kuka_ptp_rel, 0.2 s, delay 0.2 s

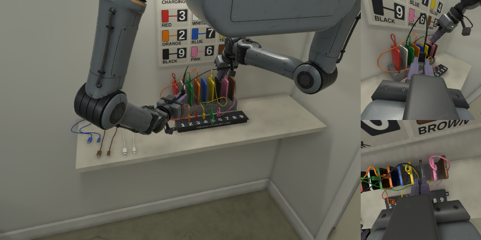R joints 0 5 -19 95 13 -64 7, 520 -165 983, 50 0 -87, -1 -100 0, 6. L joints -8 23 -40 76 -1 35 11, 399 55 962, 71 -71 0, -71 -71 0, 15. Torso joints 748. Base. Camera -553 337 1514, 80 -23 -56, -27 -96 1

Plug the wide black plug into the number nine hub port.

R: PTP_REL {A1 2.15, A2 -0.89, A3 1.28, A4 -1.97, A5 -1.22, A6 -0.34, A7 -0.26}
R: GRIP(0.0)
L: PTP_REL {A1 -0.05, A2 0.02, A3 0.00, A4 0.03, A5 0.01, A6 0.00, A7 -0.01}
L: GRIP(0.1)
